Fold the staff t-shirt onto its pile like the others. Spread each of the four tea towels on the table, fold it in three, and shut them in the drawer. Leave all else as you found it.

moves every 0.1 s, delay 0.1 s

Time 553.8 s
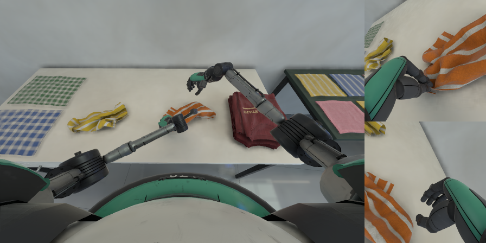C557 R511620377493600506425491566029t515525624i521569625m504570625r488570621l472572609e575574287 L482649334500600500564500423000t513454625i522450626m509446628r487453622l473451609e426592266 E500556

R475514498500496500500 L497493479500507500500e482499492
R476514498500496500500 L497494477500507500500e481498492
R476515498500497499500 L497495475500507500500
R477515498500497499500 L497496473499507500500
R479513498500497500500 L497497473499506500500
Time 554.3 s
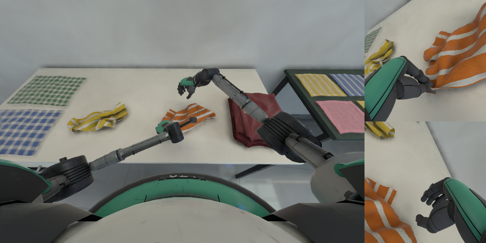C557 R499628375494600505421492561030t515525624i521569625m504570625r488570621l472572609e565575289 L480646322500600501554500416000t513454625i522450626m509445628r487453622l473451609e417591260 E500556

R482511498500497500500 L497498477500505500500
R487509498 L498499483500504500500
R492506499 L499500489
hold
R499500500 L500500498
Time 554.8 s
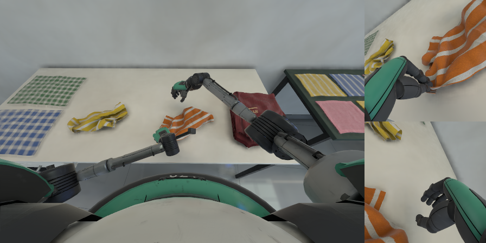C557 R492633375494600505419492558030t515525624i521569625m504570625r488570621l472572609e560575290 L479645313500600500548500412000t513454625i522450626m509445628r487453622l473451609e413591256 E500556

hold
L500500500500501500500
hold
hold
R498501498500499500500 L500499499501501500500
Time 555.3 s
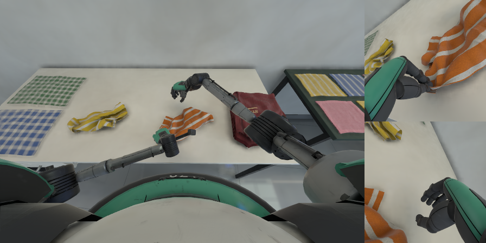C557 R492633375494600505419492558030t515525624i521569625m504570625r488570621l472572609e560575290 L479645313500600500548500412000t513454624i522450626m509445628r487453622l473451609e412590256 E500556

R496503495500497500500 L500499499502503501500
R492507491500496499500 L499500498503506501500
R488510487500495499500 L499501498505509501500
R484512484499493499500 L499501496507512502500i497521490
R482513481499492500500 L499501496508513502500e485492499
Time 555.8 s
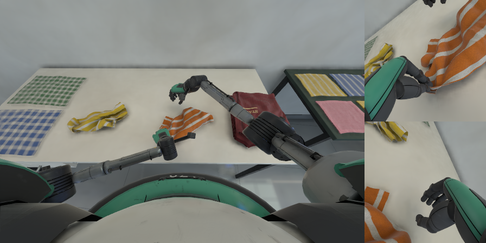C557 R489635372494600505416493554030t515525624i521569625m504570625r488570621l472572609e558576289 L479645313499600504541504409000t513454624i522450626m509445628r487453622l473451609e410589255 E500556

R481514480499491499500 L498501496508514502500
R481514480500491499500 L498501496508514502500
R482513482500492499500 L499501496509514502500
R482514481499492500500 L499502496508514502500m496517491
R483513482499492500500 L499502496507513501500
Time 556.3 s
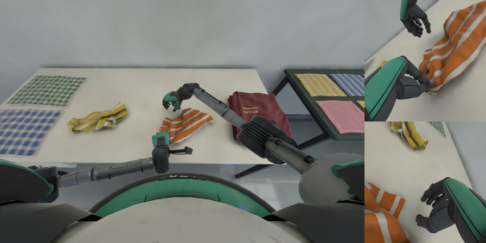C557 R478643361495600503409494540030t515525624i521569625m504570625r488570621l472572609e553578287 L478646311498598521515521403000t511453624i521453625m509445628r487453622l473451609e401585254 E500556

R486511485500493499500 L499501497506511501500
R490508490500496499500 L499501498505508501500m502518491
R494505494500497500500 L499500499503505501500t511466482
R497502497 Li498517491m503518491
hold
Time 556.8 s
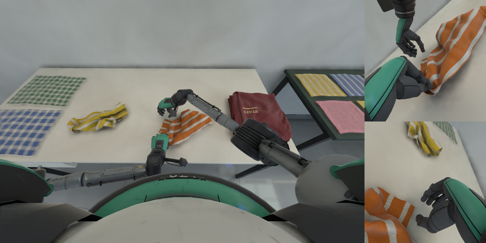C557 R473647355496600502405495531030t515525624i521569625m504570625r488570621l472572609e549579286 L478646310500596529500529404000t509451623i521454624m503445628r487453622l473451609e398582252 E500556

hold
R500501498
R499503496
R498506493
R498508491
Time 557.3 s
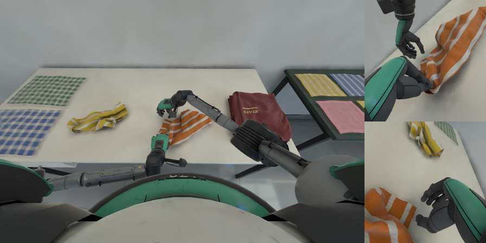C557 R472648354495600502405495531030t515525624i521569625m504570625r488570621l472572609e550580285 L478646310500596529500529404000t510451623i521454624m506444629r487453622l473451609e398582252 E500556

R498509490500500501500
R497509491
R498507492
R499505494
R500502498
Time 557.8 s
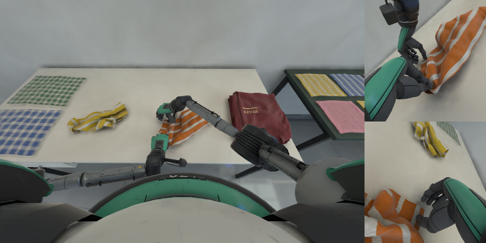C557 R471652349495600502405494531030t515525624i521569625m504570625r488570621l472572609e550582283 L478646310500596529500529404000t510451623i521454624m506444629r487453622l473451609e398582252 E500556

hold
hold
R500503500
R500507500 L500500500501500500500
R500509500
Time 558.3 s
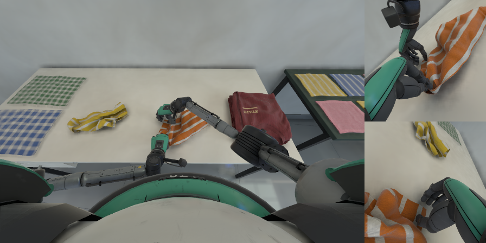C557 R471654349495600502405494531030t515525624i521569625m504570625r488570621l472572609e549583282 L478646310500596529500529404000t510451623i521454624m506444629r487453622l473451609e398582252 E500556

R499508500
R500506499
R501506499t499500501
Rt500501501
hold
Rt500502500i500498500m500498500r500497500l500497500
